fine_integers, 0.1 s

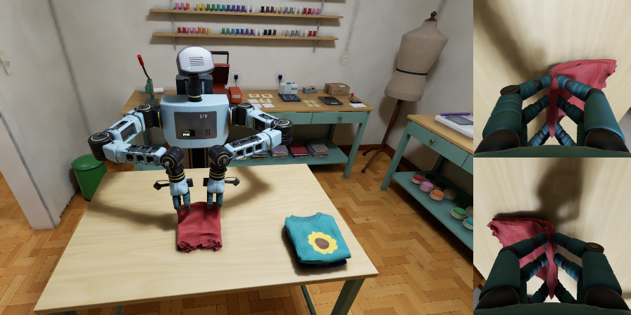R 473 -58 86, 7 11 -99, -100 1 -7, 3, tips 18 -12 128, 19 7 127, -19 8 128, -19 -11 129. L 475 58 86, 7 -11 -99, 100 0 7, 3, tips 18 12 128, 19 -8 127, -19 -9 128, -19 10 129. Base. Camera 1242 20 788, -84 14 -53, 14 99 4
47337,-5800,8574,-21234,21359,462,336,1795,-1206,12839,1857,750,12744,-1857,838,12785,-1857,-1120,12894,47480,5818,8601,21383,21215,-458,305,1820,1165,12847,1857,-760,12749,-1857,-910,12843,-1857,1018,12874,0,0,0

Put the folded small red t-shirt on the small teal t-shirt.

47664,-5861,9316,-21194,21310,396,0,1817,991,11641,1857,-2160,10731,-1857,-2187,10701,-1857,2162,10677,47792,5840,9244,21305,21132,-436,0,1822,-1024,11645,1857,2207,10755,-1857,2261,10651,-1857,-2277,10575,-5,0,0
